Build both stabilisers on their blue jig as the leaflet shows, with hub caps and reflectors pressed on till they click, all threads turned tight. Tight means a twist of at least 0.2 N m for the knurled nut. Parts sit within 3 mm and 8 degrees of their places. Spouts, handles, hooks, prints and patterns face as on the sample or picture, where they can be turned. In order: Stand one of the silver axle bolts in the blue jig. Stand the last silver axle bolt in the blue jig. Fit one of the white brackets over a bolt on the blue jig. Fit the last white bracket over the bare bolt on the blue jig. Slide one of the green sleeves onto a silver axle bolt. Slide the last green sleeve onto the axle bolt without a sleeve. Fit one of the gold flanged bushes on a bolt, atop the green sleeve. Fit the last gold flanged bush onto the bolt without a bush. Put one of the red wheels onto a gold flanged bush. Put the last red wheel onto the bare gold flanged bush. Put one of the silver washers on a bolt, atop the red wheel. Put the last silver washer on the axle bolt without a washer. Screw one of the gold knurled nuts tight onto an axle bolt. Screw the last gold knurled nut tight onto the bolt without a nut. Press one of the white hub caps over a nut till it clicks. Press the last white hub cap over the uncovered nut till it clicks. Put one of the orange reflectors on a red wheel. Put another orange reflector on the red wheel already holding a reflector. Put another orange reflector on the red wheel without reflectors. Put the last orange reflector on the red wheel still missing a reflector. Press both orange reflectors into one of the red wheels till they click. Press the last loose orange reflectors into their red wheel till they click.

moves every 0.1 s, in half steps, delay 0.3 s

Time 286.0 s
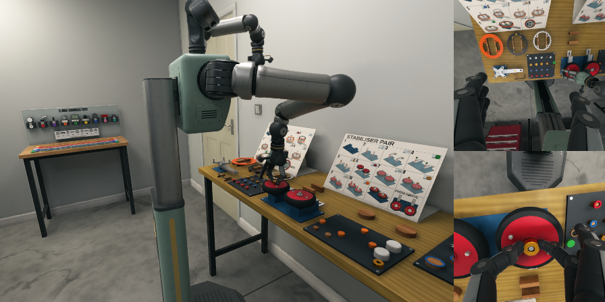C514 R550600503498600505453495588018t500484642i523578645m500520646r477584643e582502439 L539490586500600500535500406126t500576645i523426647m500426647r477426647e468420607

R498494498t500496501
Rt500496501
Ri500505497r500505497
Rt500497501i500510494r500510493
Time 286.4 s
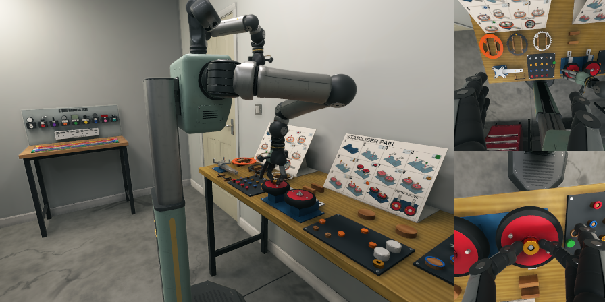C514 R550599504497600504453495588023t500481643i523579645m500522646r477583644e583501440 L539491587499600500535500406126t500576645i523426647m500426647r477426647e467420607

Rt500497501i500512492r500510493
Rt500497501i500512492m500501500r500509492
Ri500511492m500501501r500507494
R498502498t500498501i500509493r500507494
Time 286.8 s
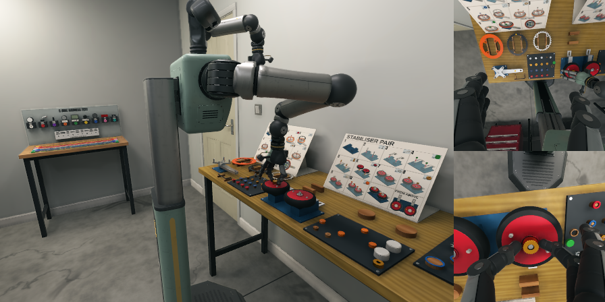C514 R550599504497600504453495588028t500478644i523585642m500523646r477591639e583501440 L539490586500600500535500406126t500576645i523426647m500426647r477426647e467420607

Rr500507494
Ri500503497
Rt500498501r500503497
hold
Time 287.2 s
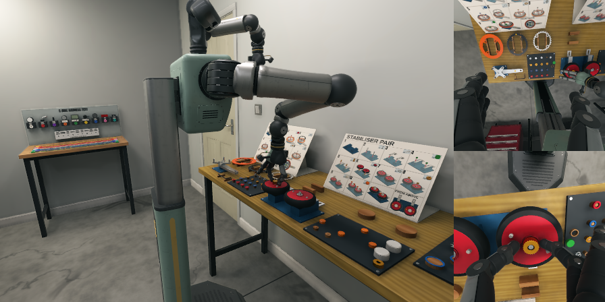C514 R550599503497600504453495588031t500475644i523599632m500524647r477597634e583501440 L539490586499600500535500406126t500576645i523426647m500426647r477426647e467420607

R498490498i500503497e503482504
R497472496i500503498r500503498e505456505
R504458487500496500500t500498500m500501500e505444489
R514450468500492500500t500499500i500503497r500503497
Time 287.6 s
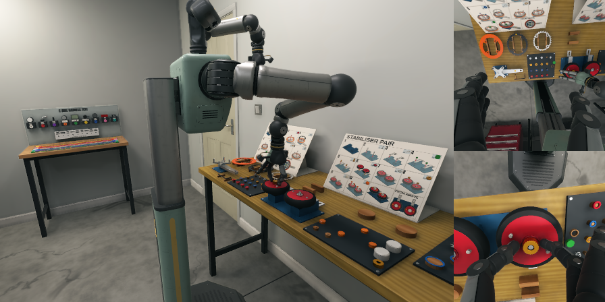C514 R550599504497600504453495588032t500475645i523600632m500525647r477601631e583501440 L539490586499600500535500406126t500576645i523426647m500426647r477426647e467420607

R522462444500484500500r500501499
R535490420500478500500i500501499
R541512407500474502500
R543518403500474502500e464500388
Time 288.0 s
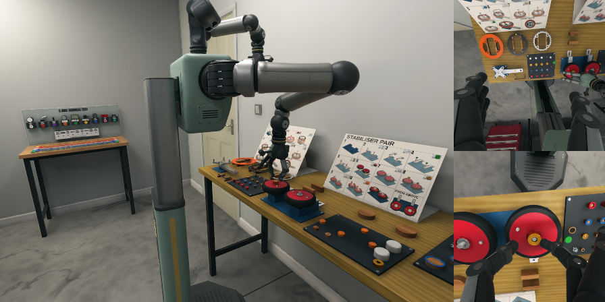C514 R551592502497600504451495587034t500473645i523601630m500525647r477602630e583491437 L539491587499600500535500406126t500576645i523426647m500426647r477426647e467420607

R543518403500474500500e458500393
R541516407500472498500e452500402
R541516407500472498500e449502410
R543514407500474500500e448502420
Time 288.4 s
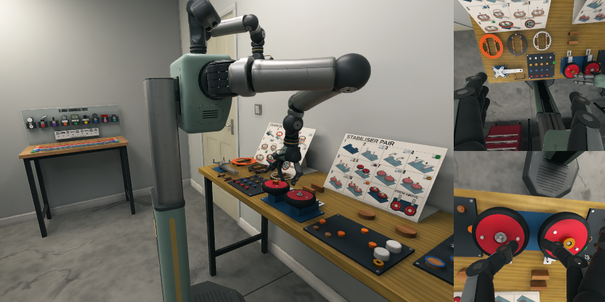C514 R560591481496600504435494576035t500473645i523603629m500525647r477603629e577490413 L539491586499600500535500406126t500576645i523426647m500426647r477426647e467420607

R541514407500474500500e448502431
R543516407500472498500e451502440
R543518405500472498500
R543516405500472498500
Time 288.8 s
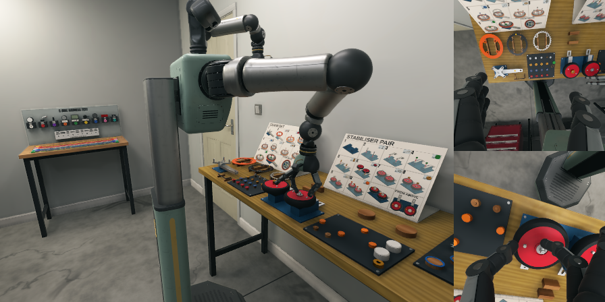C514 R570595460495600503421494562035t500473645i523603629m500525647r477603629e565490393 L539490586499600500535500406126t500576645i523426647m500426647r477426647e467420607

R543514407498472498500
R544514409498474500500
R543516407500472500500
R544516409500472498500
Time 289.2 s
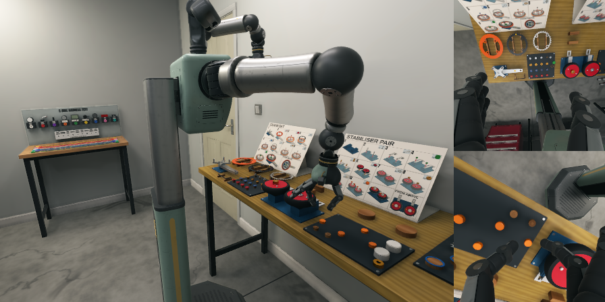C514 R579599439495600502410494544035t500473645i523603629m500525647r477603629e553491380 L539490586499600500535500406126t500576645i523426647m500426647r477426647e467420607

R543516407498474498500
R541516407498474498500
R542516409500474498500
R538518414500474498500
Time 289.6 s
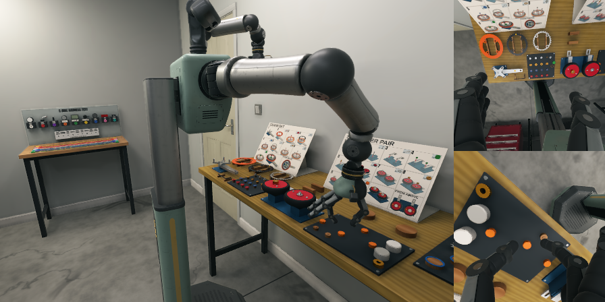C514 R589603418494600501403494525035t500473645i523603629m500525647r477603629e547492375 L539490586499600500535500406126t500576645i523426647m500426647r477426647e467421607

R529522435498480498500
R516528467498490498500
R503524490
R498512498500498500500
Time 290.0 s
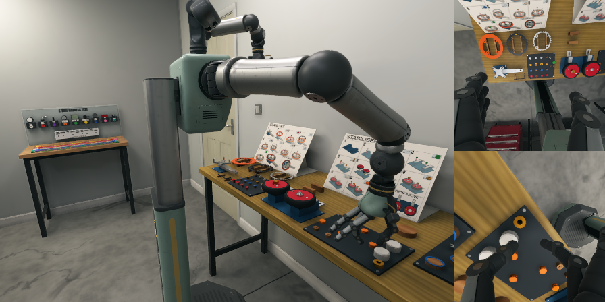C514 R598607397494600500400494506035t500473645i523603629m500525647r477603629e546493374 L539490586499600500535500406126t500576645i523426647m500426647r477426647e467421607

R498504500
R498500500
hold
hold
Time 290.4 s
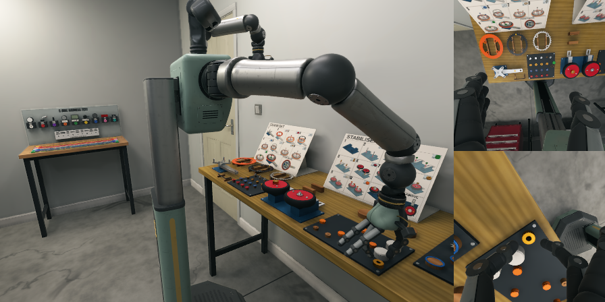C514 R600612392494600499400494500035t500473645i523603629m500525647r477603629e548495376 L539491586499600500535500406126t500576645i523426647m500426647r477426647e467421607

hold
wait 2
R497494505
hold
hold
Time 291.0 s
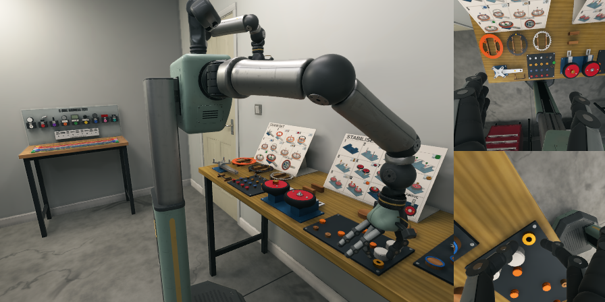C514 R601612392494600499400494500035t500473645i523603629m500525647r477603629e548495376 L539490586499600500535500406126t500576645i523426647m500426647r477426647e467421607

hold
R498508500
R496518501t500503500m500498500
R496524503t500506500m500494500
R496526503
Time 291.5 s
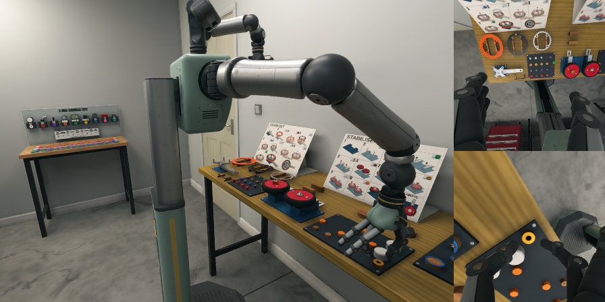C514 R600612393494600499400494500035t500473645i523603629m500525647r477603629e548495376 L539490586499600500535500406126t500576645i523426647m500426647r477426647e467421607

R498518502t500506500m500494500
R498508500t500503499m500496499
Rt500506498i500497503m500491497r500497503
Rt500509497i500494505m500485494r500494505
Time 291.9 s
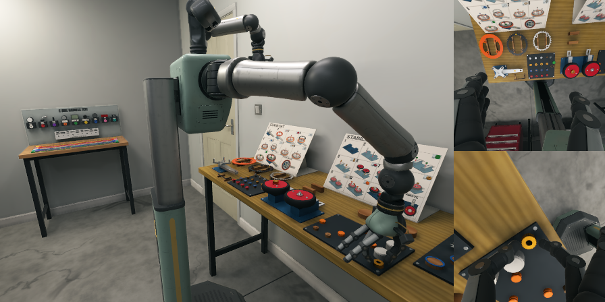C514 R600617393494600499400494500027t500477645i523603629m500521647r477603629e550496378 L539490586499600500535500406126t500576645i523426647m500426647r477426647e467421607

Rt500511496m500484494r500494505
Ri500494505r500494505
Ri500494505r500494505
Ri500493505r500494505
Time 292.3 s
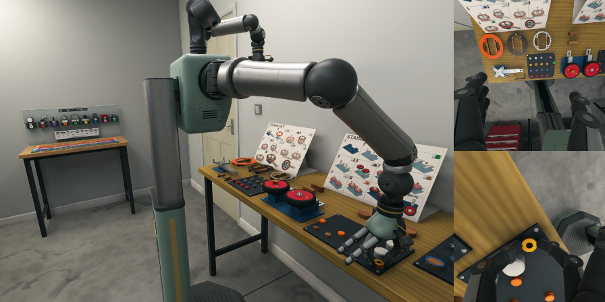C514 R601618393494600499400494500021t500480645i523602630m500519646r477602630e550497378 L539490586499600500535500406126t500576645i523426647m500426647r477426647e467421607

R494494501i500493505r500493505
R494480501
R496464503500498500500i500494503
R492456515500488498500
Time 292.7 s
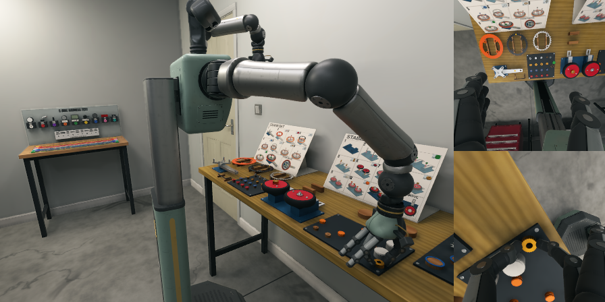C514 R601618393494600499400494500020t500480644i523593637m500518646r477594637e550497378 L539491586499600500535500406126t500576645i523426647m500426647r477426647e467421607

R486458528500478500500i500496502r500498501
R483468539500470500500i500494503
R482480543500464500500
R480486543500464500500i500495502r500497502
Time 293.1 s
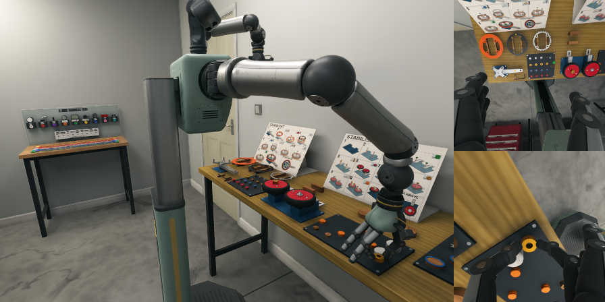C514 R600613394494600498400494497020t500480644i523586641m500518646r477589640e548495376 L539490586499600500535501406126t500576645i523426647m500426647r477426647e467421607

R480486543500464500500i500496502r500496502
R480484543500464500500
R478484544500464500500e509490505
R478484546500464500500r500498501e511490508
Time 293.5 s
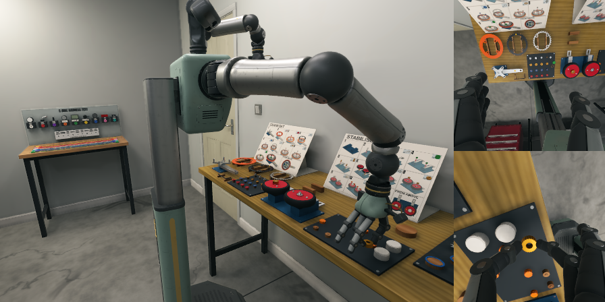C514 R596608403494600497404494472020t500480644i523580644m500518646r477587641e547494375 L539491586499600500535500406126t500576645i523426647m500426647r477426647e467421607

R480486545500464500500e511494508
R480486543500464500500r500497501e511496508
R480486543500464500500e514496510
R480486543500464500500e516494512
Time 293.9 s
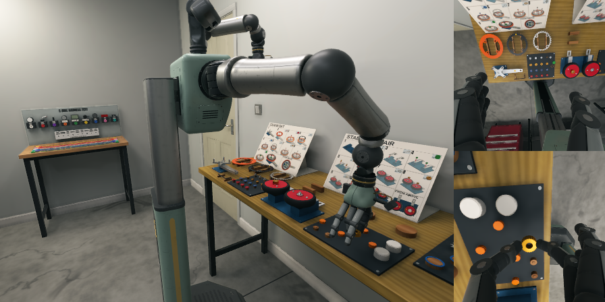C514 R593605411495600496414494450020t500480644i523578645m500518646r477583643e548492376 L539490586499600500535501406126t500576645i523426647m500426647r477426647e467420607

R478486544500464500500r500497501
R478484546502464500500
R480484543500464500500
R480484543500464500500
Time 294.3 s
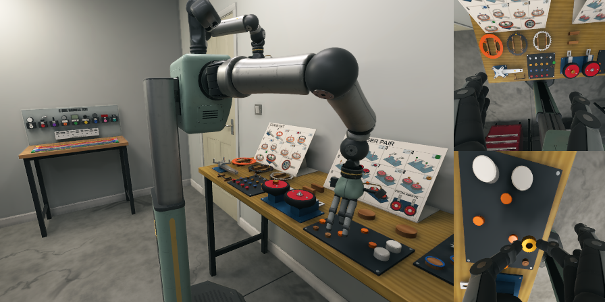C514 R589603420496600495431494428020t500480644i523578645m500518646r477580644e550491378 L539491586499600500535500406126t500576645i523426647m500426647r477426647e467420607

R480486543500464500500
R480486543500464500500
R480486541500464500500
R480486543500464500500
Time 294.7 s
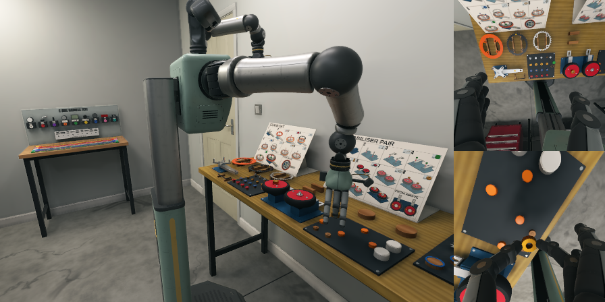C514 R585600430498600494453494412020t500480644i523578645m500518646r477578645e554491381 L539490586499600500535500406126t500576645i523426647m500426647r477426647e467420607

R480486543500464500500
R480486543500464500500e526488529
R478486544500464500500e526488529
R478484544500464500500e527492533
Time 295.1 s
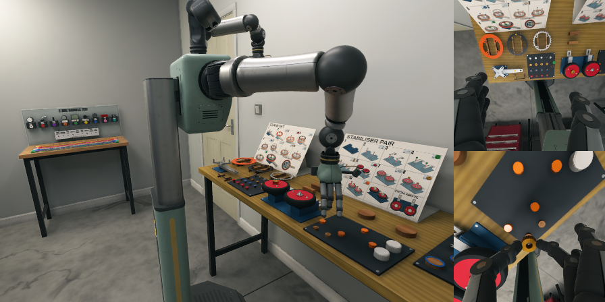C514 R582597439499600494479494402020t500480644i523578645m500518646r477577645e558490385 L539491586499600500535500406126t500576645i523426647m500426647r477426647e467420607

R480484541500464500500e527488536
R482486543500464500500e527492536
R480488541500464500500e525494535
R480486541500464500500e526490541
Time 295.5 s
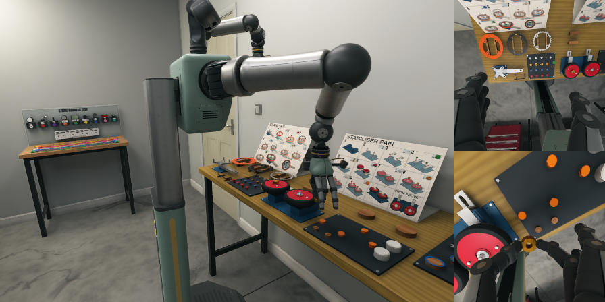C514 R577594450500600494510494401020t500480644i523578645m500518646r477577645e564488391 L539491586499600500535500406126t500576645i523426647m500426647r477426647e467421607

R480486541500464500500
R480486543500464500500
R480486541500464500500
R481486539500464500500
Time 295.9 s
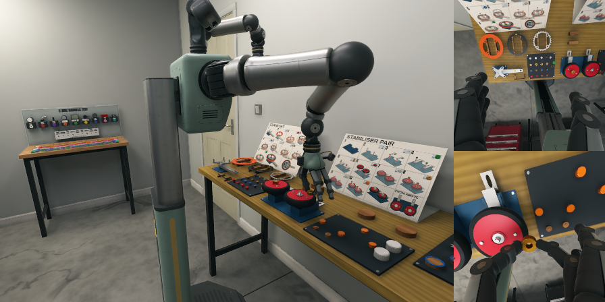C514 R574591460502600494537494407020t500480644i523578645m500518646r477577645e569485399 L539490586499600500535500406126t500576645i523426647m500426647r477426647e467420607

R483488537500468500500
R488496526500478500500
R490506516500488500500
R495508507
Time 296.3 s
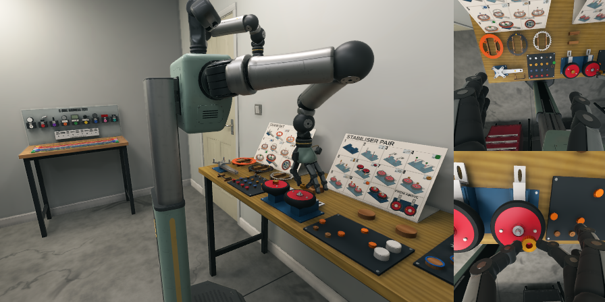C514 R570589469503600495561494421020t500480644i523578645m500518646r477577645e574484408 L539491586499600500535500406126t500576645i523426647m500426647r477426647e467420607

R496504501500498500500
hold
R498498500
hold
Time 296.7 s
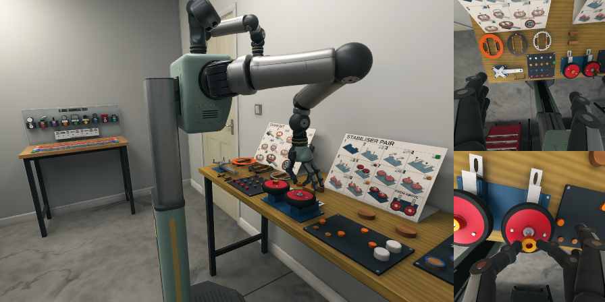C514 R568589473504600495570494429020t500480644i523578645m500518646r477577645e577484413 L539491586499600500535500406126t500576645i523426647m500426647r477426647e467420607

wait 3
R498498498
R497500496
hold
hold
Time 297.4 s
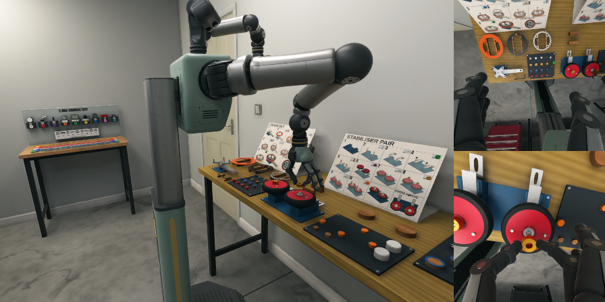C514 R568589474504600495570494429020t500480644i523578645m500518646r477577645e577484413 L539491586499600500535500406126t500576645i523426647m500426647r477426647e467420607

hold
R500510500
R500522500
R498526500
R498526500
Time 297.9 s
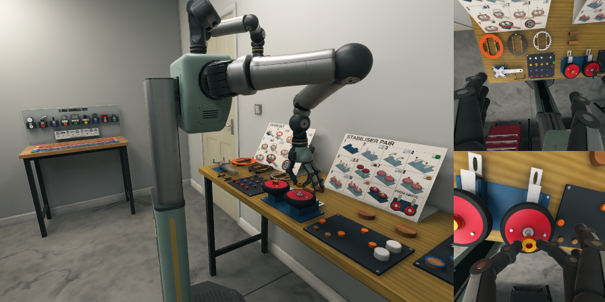C514 R568590473504600495570494429020t500480644i523578645m500518646r477577645e577484412 L539491586499600500535500406126t500576645i523426647m500426647r477426647e467420607

R498520500
R498512498
R498506500
hold
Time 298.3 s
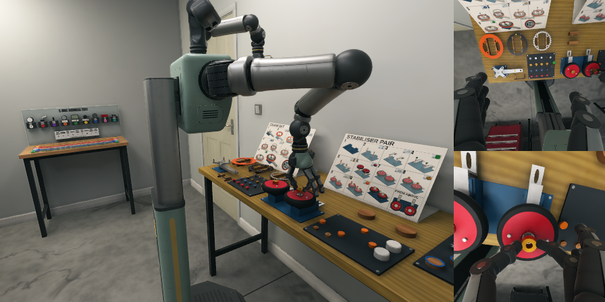C514 R568596473504600495570494429020t500480644i523578645m500518646r477577645e577488414 L539491586499600500535500406126t500576645i523426647m500426647r477426647e467420607

hold
hold
R498500498500516500500
R496500499500536500500
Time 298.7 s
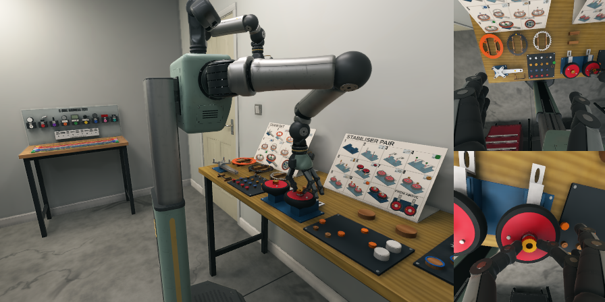C514 R568597473504600495570494429020t500480644i523578645m500518646r477577645e577489414 L539490586500600500535500406126t500576645i523426647m500426647r477426647e467420607

R496502499500566500500e503502504 Le504500497
R498500498500594500500
R498500498500608500500
R498502498500610500500
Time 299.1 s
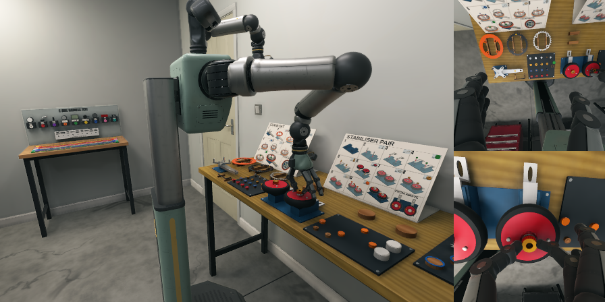C514 R568597473503600495556494417020t500480644i523578645m500518646r477577645e577489414 L539491586499600500535500406126t500576645i523426647m500426647r477426647e467420607

R498500498500610500500e497510494
R498500498500610500500
R498502498500610500500
R498500498500610500500e494508485
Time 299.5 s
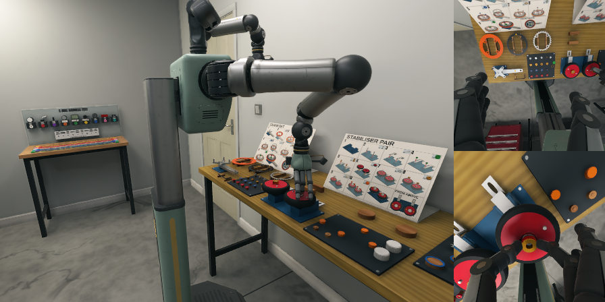C514 R568597473499600494480494402020t500480644i523578645m500518646r477577645e577491413 L539491586499600500535500406126t500576645i523426647m500426647r477426647e467420607

R498500498500610500500
R498500498500608500500
R498502498500610500500
R498502498500610500500e491506481
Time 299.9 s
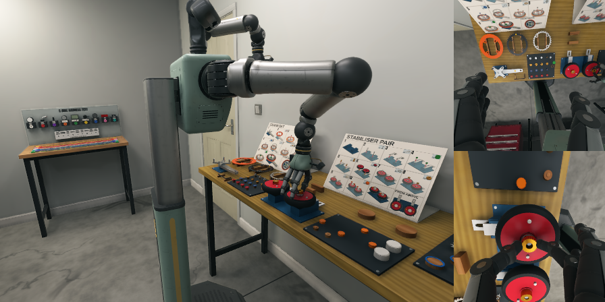C514 R568597473495600496414494449020t500480644i523578645m500518646r477577645e576493410 L539491586499600500535500406126t500576645i523426647m500426647r477426647e467420607

R498500498500610500500
R498500498500610500500
R498502500500608500500
R498500500502610500500e490510487
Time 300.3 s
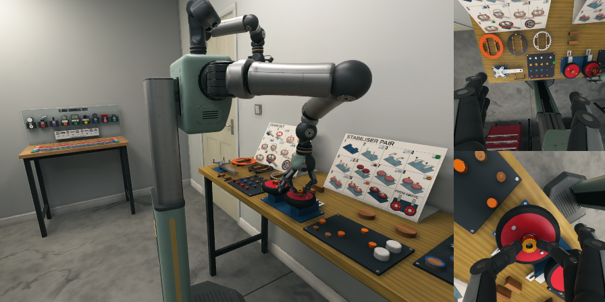C514 R568597472495600501404495528020t500480644i523578645m500518646r477577645e574495406 L539491586499600500535500406126t500576645i523426647m500426647r477426647e467421607

R498500498502610500500
R498502498500608500500
R498500500500610500500e500504502
R498500500500610500500
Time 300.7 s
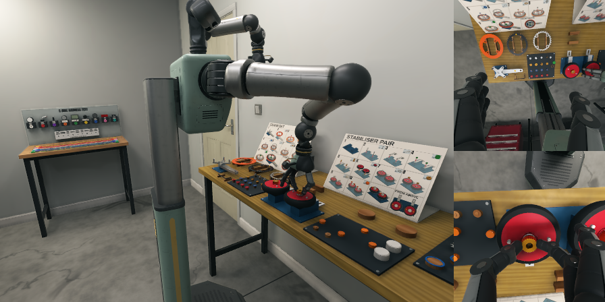C514 R568597472497600504456495590020t500480644i523578645m500518646r477577645e571497402 L539490586499600500535500406126t500576645i523426647m500426647r477426647e467420607

R498500500500610500500
R498500500500610500500t500508498m500489497
R498500500500608500500t500503499m500496499e506508515
R498500500500602500500t500499500m500501500
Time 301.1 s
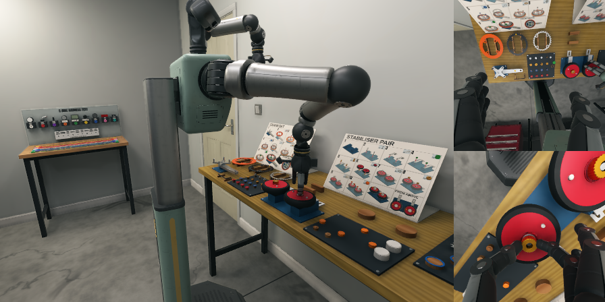C514 R568597473501600505526495596020t500480644i523578645m500518646r477577645e571498401 L539491586499600500535500406126t500576645i523426647m500426647r477426647e467420607

R498500500500562500500
R498500500500522498500t500499500
Rt500499500m500501500
Rt500497500m500502500
